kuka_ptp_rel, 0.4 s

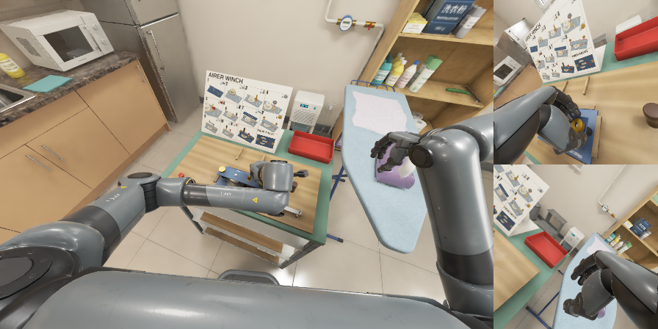R joints -1 42 14 138 36 -99 30, 461 -366 233, 0 1 -100, 99 -17 0, 38, tips 17 19 124, 26 74 125, 6 74 125, -13 40 67. L joints 47 25 -76 113 17 -108 111, 462 -29 77, -1 -1 -100, -91 -41 1, 28, tips 17 -25 123, 26 -70 124, 6 -69 124, -13 -40 67. Torso joints 727. Camera 125 6 615, 61 5 -79, 8 -100 0

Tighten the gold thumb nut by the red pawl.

R: PTP_REL {A1 0.06, A2 0.03, A3 -0.10, A4 0.03, A5 -0.05, A6 -0.05, A7 0.08}
R: GRIP(38.3)
L: PTP_REL {A1 0.31, A2 0.38, A3 -0.34, A4 0.01, A5 -0.21, A6 0.60, A7 -1.00}
L: GRIP(21.6)
L: SET_thumb({thumb_x 0.0, thumb_y -3.2, thumb_z 0.0})
L: SET_index({index_x 0.2, index_y 3.1, index_z 0.0})
L: SET_middle({middle_x 0.0, middle_y 3.4, middle_z -0.2})
